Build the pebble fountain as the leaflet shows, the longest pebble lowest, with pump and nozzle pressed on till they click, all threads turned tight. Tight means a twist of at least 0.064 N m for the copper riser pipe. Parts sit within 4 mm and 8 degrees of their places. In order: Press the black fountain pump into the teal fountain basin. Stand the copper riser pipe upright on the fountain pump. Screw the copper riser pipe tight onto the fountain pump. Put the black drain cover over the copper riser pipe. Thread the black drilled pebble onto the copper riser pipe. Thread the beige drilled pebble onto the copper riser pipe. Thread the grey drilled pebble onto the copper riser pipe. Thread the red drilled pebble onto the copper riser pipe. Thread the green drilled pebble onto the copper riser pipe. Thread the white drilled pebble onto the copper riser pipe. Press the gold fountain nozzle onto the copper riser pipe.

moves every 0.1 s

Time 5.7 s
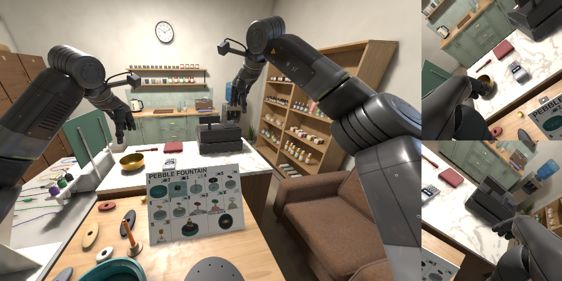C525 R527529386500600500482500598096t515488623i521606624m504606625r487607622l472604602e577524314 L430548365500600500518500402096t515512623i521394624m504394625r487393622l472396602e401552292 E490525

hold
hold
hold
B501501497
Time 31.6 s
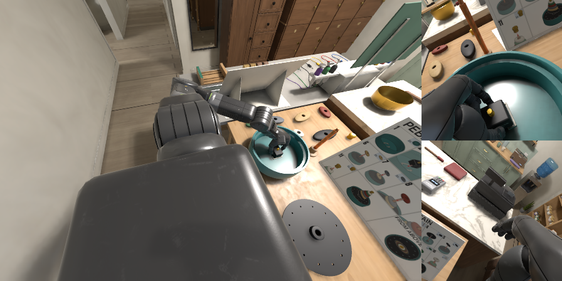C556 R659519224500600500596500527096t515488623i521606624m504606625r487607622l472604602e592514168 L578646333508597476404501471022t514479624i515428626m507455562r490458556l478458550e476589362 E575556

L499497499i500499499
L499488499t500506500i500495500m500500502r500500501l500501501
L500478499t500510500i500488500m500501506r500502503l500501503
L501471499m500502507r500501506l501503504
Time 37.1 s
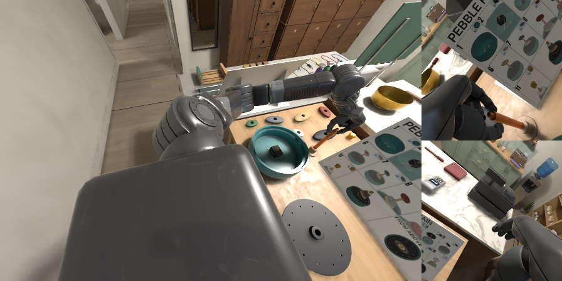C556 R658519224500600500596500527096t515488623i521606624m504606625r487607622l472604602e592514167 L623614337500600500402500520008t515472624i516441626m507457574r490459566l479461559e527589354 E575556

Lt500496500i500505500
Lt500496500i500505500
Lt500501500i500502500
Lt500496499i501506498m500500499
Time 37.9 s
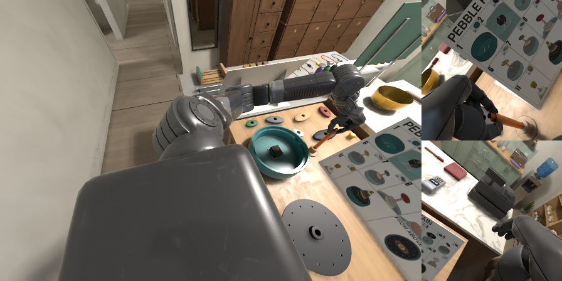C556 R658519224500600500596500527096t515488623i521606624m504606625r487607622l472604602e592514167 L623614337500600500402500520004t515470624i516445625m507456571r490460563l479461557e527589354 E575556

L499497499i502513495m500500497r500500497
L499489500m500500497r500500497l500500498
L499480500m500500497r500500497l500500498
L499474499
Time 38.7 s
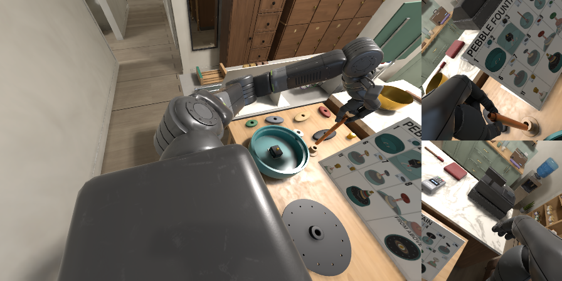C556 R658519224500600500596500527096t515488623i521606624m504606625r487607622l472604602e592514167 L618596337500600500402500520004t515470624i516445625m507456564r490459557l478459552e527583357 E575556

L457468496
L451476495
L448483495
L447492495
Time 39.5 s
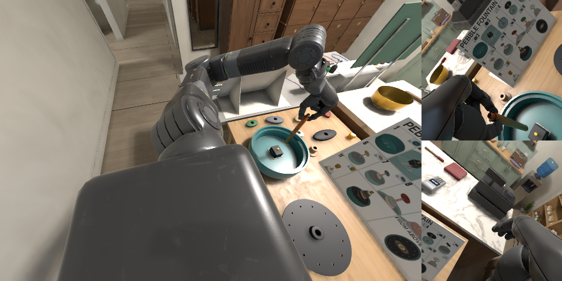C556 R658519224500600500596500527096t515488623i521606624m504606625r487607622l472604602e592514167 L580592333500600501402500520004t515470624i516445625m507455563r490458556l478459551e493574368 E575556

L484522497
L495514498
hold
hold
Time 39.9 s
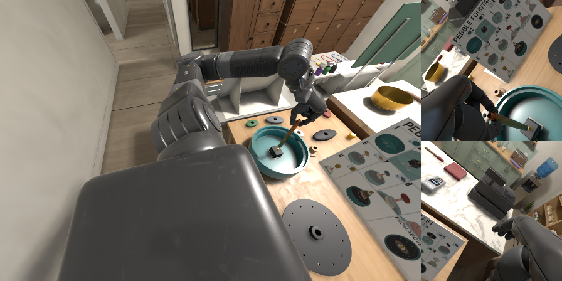C556 R659519224500600500596500527096t515488623i521606624m504606625r487607622l472604602e592515168 L578597333500600500402500520004t515470624i516445625m507455563r490458556l478459551e486571369 E575556

hold
hold
L498502498500500499500t503487497i502512496m500500499r500499499
L498505498499500498500
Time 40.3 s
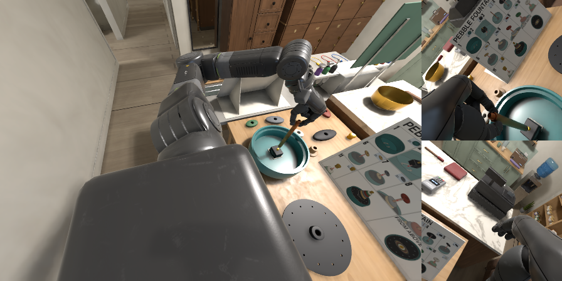C556 R659519224500600500596500527096t515488623i521606624m504606625r487607622l472604602e592514167 L578598333501600500402501520004t515469624i516445626m507455563r490458556l478459551e485571369 E575556

L498506499
L499505499
hold
hold
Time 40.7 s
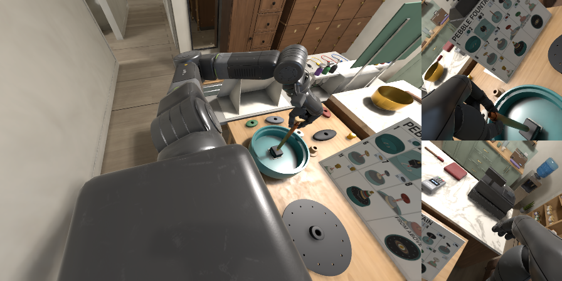C556 R659519224500600500596500527096t515488623i521606624m504606625r487607622l472604602e592514167 L578600333502600499402502520004t516469624i516444626m507455563r490457556l478459551e484570369 E575556

hold
L499499498
L498500498
L498502497
L499502498t500488496i502514495
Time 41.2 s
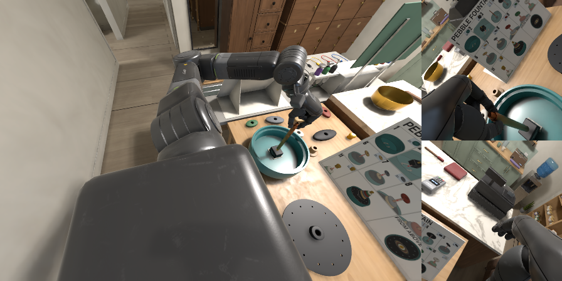C556 R659519224500600500596500527096t515488623i521606624m504606625r487607622l472604602e592514167 L577601333501600499402502520004t516469624i516444626m507455563r490457556l478459551e483570369 E575556

L499504498
L499505499
L499506499
L499507499
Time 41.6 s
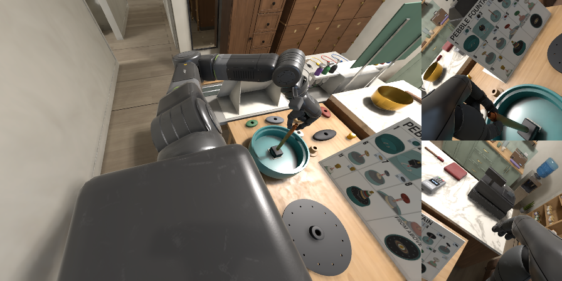C556 R659519224500600500596500527096t515488623i521606624m504606625r487607622l472604602e592515168 L578603333502600499402502520004t515469624i516445626m507455562r490457556l478459551e483570369 E575556

hold
hold
Lt501493498
hold
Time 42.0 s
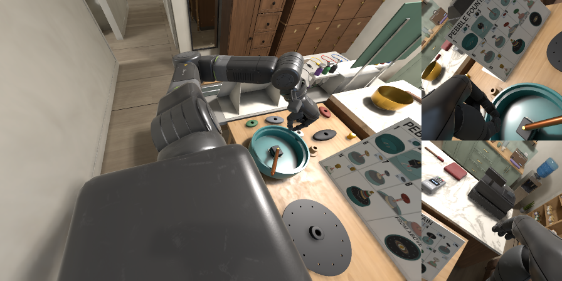C556 R659519224500600500596500527096t515488623i521606624m504606625r487607622l472604602e592514167 L577605332501600499402502520000t515463622i517453623m507455562r490457556l478459551e482570369 E575556

L499499498t500501502i499497502m499501512r500502510l501502508
Lt500500502
Lt500499501
Li499498501r500500502
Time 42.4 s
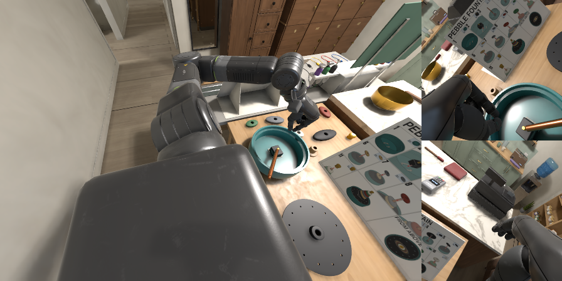C556 R659519224500600500596500527096t515488623i521606624m504606625r487607622l472604602e592514168 L577605332502600499402502520000t515463624i517449625m506456574r490459565l479461559e483570369 E575556

R495506503501499500500 L497503494502502500500t500505500i498488500r500500501l500500501
R489515508502498500500 L493509488503505499500t500511500i498484500
R482526515504497501500 L490514483504507499500t500515501i498480500
R477533520505496502500 L488515481504508499500t500511500i499487499
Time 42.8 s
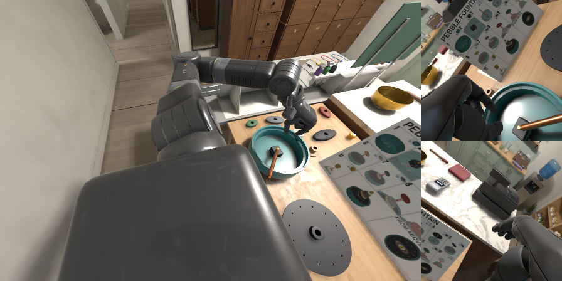C556 R655525227500600502596500529096t515488623i521606624m504606625r487607622l472604602e593518164 L575608329502600502403502525012t515472624i515434626m506456574r490459566l479461560e481570369 E575556

R474538523506495502500 L488516480504508499500i500493500
R473541525506495502500 L488516480504508498500
R473541525506495502500 L489516480504508498500
R473541526505495503500 L489516480504508499500
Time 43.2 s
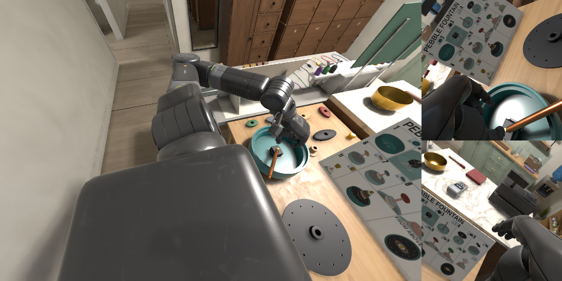C556 R644542238497599510594499535096t515488623i521606624m504606625r487607622l472604602e596527158 L571615322505600508407502536021t515478624i515427626m506456574r490459566l479461560e480572368 E575556

R473541526505495503500 L489517480505508499500
R473541526506495503500 L488517481505507499500
R473541525506495503500 L489516481504507499500
R474540525505495503500 L490514482503507499500
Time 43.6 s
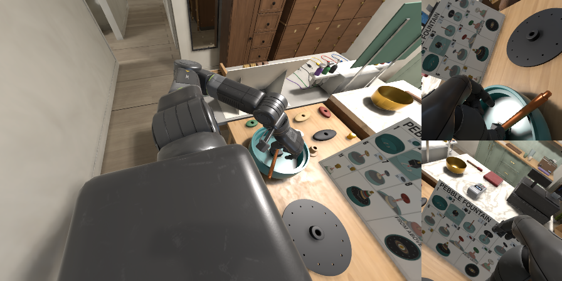C556 R635556248493598516591500541096t515488623i521606624m504606625r487607622l472604602e598536157 L567621315507599513411500545022t515478624i515427626m506456574r490459566l479461560e480576367 E575556

R474541526505494503500 L493510487503505499500
R474540526506494502500
R473541526506495503500
R474540525505495503500
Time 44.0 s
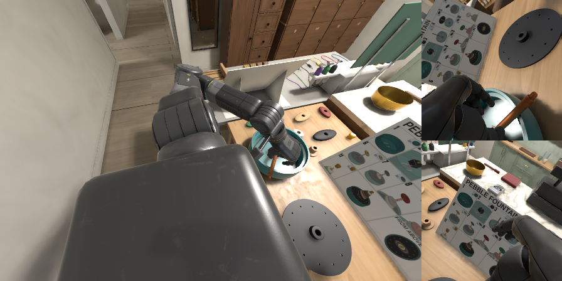C556 R622575261487596523587500549096t515488623i521606624m504606625r487607622l472604602e600546160 L565625311509598516413500550022t515478624i515427626m506456574r490459566l479461560e481579366 E575556

R474541525505495503500
R473542526505495503500
R474540525505495503500
R474541525505495503500
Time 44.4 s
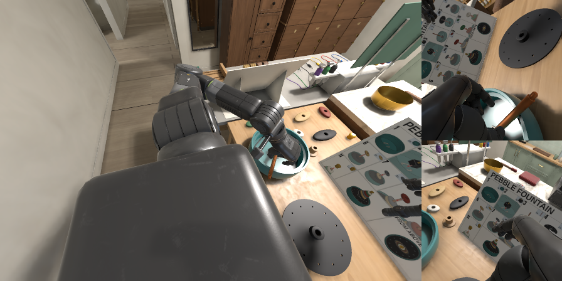C556 R612593272481594528584500555096t515488623i521606624m504606625r487607622l472604602e602556165 L565625311509598516413500550022t515478624i515427626m506456574r490459566l479461560e481579366 E575556

R474541525505495503500
R474541526505495503500
R474540526505495503500
R474540525505495503500
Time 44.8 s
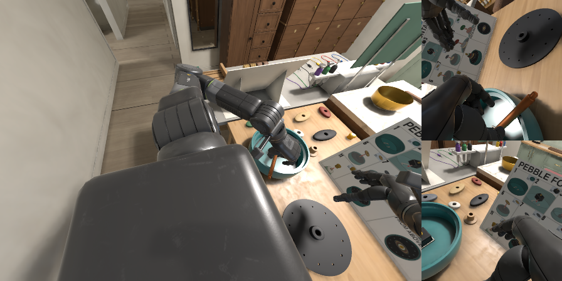C556 R601610283475591533579500561096t515488623i521606624m504606625r487607622l472604602e602569173 L565625311509598516413500550022t515478624i515427626m506456574r490459566l479461560e481579366 E575556

R478534521504496503500e496525517
R483526515503497502500e496518513
R490514509502499501500
R496506503
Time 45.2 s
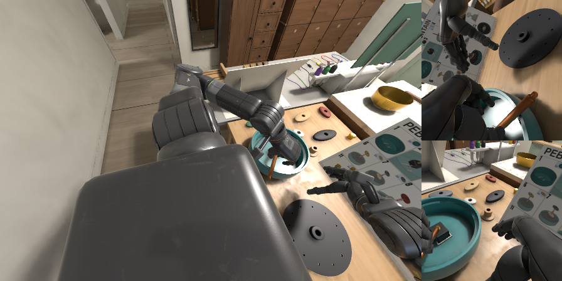C556 R593621290470589535576500565096t515488623i521606624m504606625r487607622l472604602e600577178 L565625311509598516413500550022t515478624i515427626m506456574r490459566l479461560e481579366 E575556

R500500499501500500500
R500499498
hold
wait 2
R500498498
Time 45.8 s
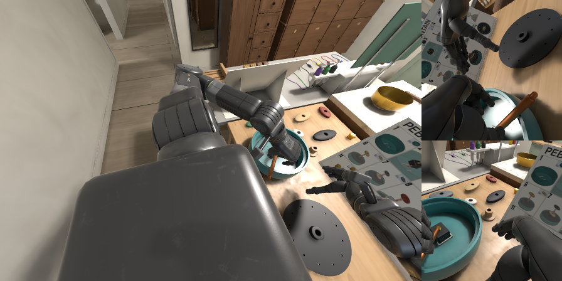C556 R593621291470588536576500565096t515488623i521606624m504606625r487607622l472604602e600578178 L565625311509598516413500550022t515478624i515427626m506456574r490459566l479461560e481579366 E575556

hold
hold
hold
L500508499
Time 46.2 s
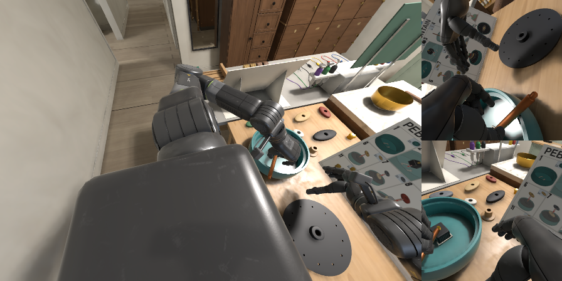C556 R593621290470588536576500565096t515488623i521606624m504606625r487607622l472604602e600578178 L565625311509598516413500550022t515478624i515427626m506456574r490459566l479461560e481579366 E575556

L500516499499500500500
R499499499 L500520499
L500518499
L499516499
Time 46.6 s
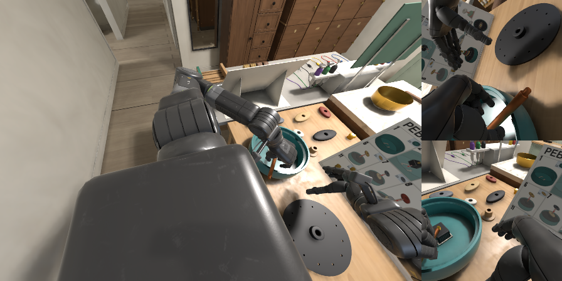C556 R593621290470588536576500565096t515488623i521606624m504606625r487607622l472604602e600578178 L566632311509599515413500550022t515478624i515427626m506456574r490459566l479461560e480582365 E575556

L499513498
L500507498
R500499499 L500502499
hold
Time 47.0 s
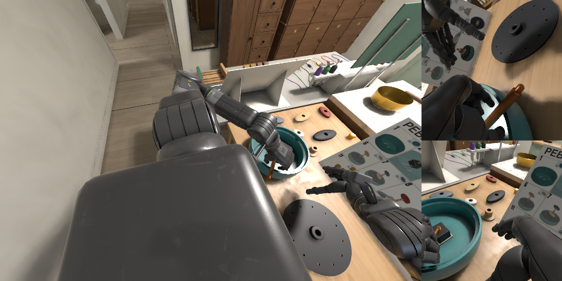C556 R593621290470588536576500565096t515488623i521606624m504606625r487607622l472604602e600578178 L565636311509599515413500550022t515478624i515427626m506456574r490459566l479461560e479584364 E575556

hold
hold
Lt500495500i500506499
hold
Li500506500
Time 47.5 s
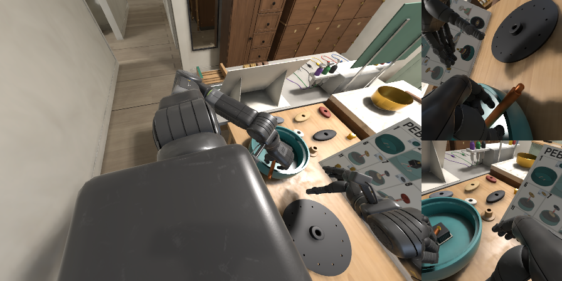C556 R593621290470588536576500565096t515488623i521606624m504606625r487607622l472604602e600577178 L565636311509599515413500550016t515475624i515431625m506456574r490459566l479461560e479584364 E575556

Lt500496500
Li500504500
Lt500497500i500505500
Lt500496500i500505500
